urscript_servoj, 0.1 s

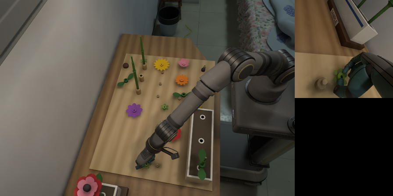R joints -30 54 12 76 -24 15 15, 521 381 14, 0 0 -100, 76 64 0, 6, tips 15 25 90, 15 51 91, 5 36 62. Torso joints 573. Base. Camera 411 587 878, 16 -51 -85, -98 -18 -7
servoj([-0.5228, 0.9440, 0.2097, 1.3246, -0.4169, 0.2534, 0.2602])
rq_move(235)
set_thumb([0.015, 0.025, 0.090])
set_index([0.015, 0.051, 0.091])
set_middle([0.005, 0.036, 0.062])
set_torso([0.573])
set_base([0.000, 0.000, 0.0000])

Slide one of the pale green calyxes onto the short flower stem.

servoj([-0.5197, 0.9324, 0.2141, 1.3293, -0.4155, 0.2603, 0.2580])
rq_move(248)
set_thumb([0.015, 0.027, 0.089])
set_index([0.016, 0.047, 0.090])
set_middle([0.005, 0.036, 0.059])
